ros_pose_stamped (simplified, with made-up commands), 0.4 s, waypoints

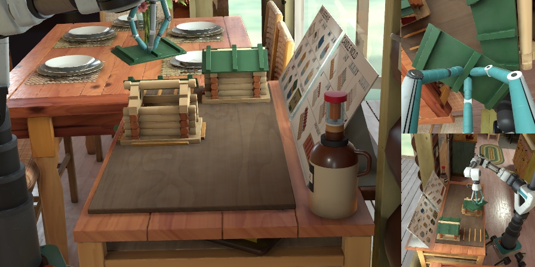R 421 -147 215, -5 26 -97, -95 -30 -3, 12, tips 0 -16 199, 9 5 198, -9 5 197. Base. Camera -116 -1828 620, 35 87 -35, 92 -39 -4
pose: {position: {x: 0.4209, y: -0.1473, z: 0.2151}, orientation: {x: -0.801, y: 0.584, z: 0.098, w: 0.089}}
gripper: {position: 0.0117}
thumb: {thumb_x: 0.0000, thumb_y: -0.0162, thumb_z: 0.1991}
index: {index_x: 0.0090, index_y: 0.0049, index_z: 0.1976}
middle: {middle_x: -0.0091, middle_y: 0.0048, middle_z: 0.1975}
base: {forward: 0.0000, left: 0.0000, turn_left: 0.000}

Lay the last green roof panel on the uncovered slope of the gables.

pose: {position: {x: 0.3926, y: -0.2581, z: 0.2131}, orientation: {x: -0.680, y: 0.708, z: 0.117, w: 0.146}}
gripper: {position: 0.0000}
thumb: {thumb_x: 0.0000, thumb_y: -0.0016, thumb_z: 0.1944}
index: {index_x: -0.0030, index_y: -0.0021, index_z: 0.1926}
middle: {middle_x: 0.0039, middle_y: -0.0022, middle_z: 0.1925}
base: {forward: 0.0002, left: -0.0004, turn_left: 0.000}
